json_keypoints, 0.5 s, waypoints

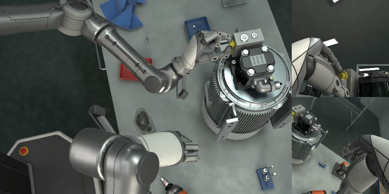R 557 -181 675, 0 0 -100, 100 0 0, 104, tips 9 -10 133, 25 112 135, 7 113 135, -11 113 131. L 835 124 475, 100 -3 -1, -2 -47 -88, 8, tips 17 -33 123, 18 -67 123, 7 -47 72, -11 -44 64. Camera 519 -333 1492, 4 33 -94, 97 -22 -4
{"right": {"points": [556.9, -181.3, 794.7, 494.8, -181.3, 674.9, 618.5, -181.3, 674.6], "thumb": [8.8, -9.9, 133.1], "index": [24.9, 112.2, 134.9], "middle": [6.5, 112.7, 135.4], "ring": [-11.4, 113.1, 131.4]}, "left": {"points": [714.7, 128.3, 475.3, 834.3, 117.7, 462.3, 834.9, 130.7, 487.0], "thumb": [16.8, -33.1, 122.7], "index": [18.4, -67.1, 123.3], "middle": [7.2, -47.4, 72.2], "ring": [-11.0, -44.1, 64.1]}}

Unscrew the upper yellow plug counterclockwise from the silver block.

{"right": {"points": [556.7, -181.8, 794.8, 494.7, -181.8, 674.9, 618.4, -181.7, 674.7]}, "left": {"points": [715.1, 128.0, 477.0, 834.7, 115.2, 471.5, 835.4, 132.4, 481.6], "thumb": [17.8, -47.2, 117.7], "index": [20.3, -56.2, 118.5], "middle": [7.3, -48.5, 67.2], "ring": [-11.0, -45.9, 60.2]}}
